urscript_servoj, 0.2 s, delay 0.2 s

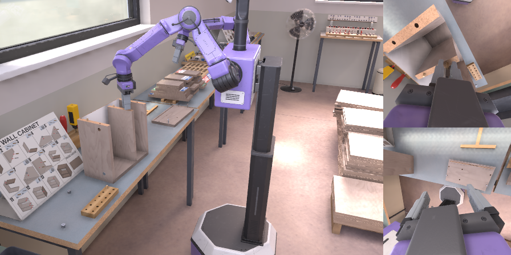R joints 170 64 20 116 -29 -76 38, 463 -274 1172, 20 37 -91, 23 -92 -32, 94. L joints 151 -4 -16 101 31 -62 -142, 504 326 1099, 0 0 -100, -66 75 0, 19. Torso joints 828. Base. Camera -160 1642 1663, 24 -88 -42, -96 -27 1
servoj([2.9616, 1.1182, 0.3418, 2.0187, -0.5059, -1.3319, 0.6691]) # right
rq_move(0) # right
servoj([2.6440, -0.0706, -0.2765, 1.7552, 0.5384, -1.0902, -2.4856]) # left
rq_move(203) # left
set_torso([0.828])
set_base([0.000, 0.000, 0.0000])

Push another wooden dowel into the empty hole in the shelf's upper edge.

servoj([2.9587, 1.1168, 0.3431, 2.0168, -0.5047, -1.3315, 0.6677]) # right
servoj([2.6619, -0.0826, -0.2850, 1.7493, 0.5542, -1.1212, -2.4803]) # left
set_base([0.000, 0.000, 0.0005])
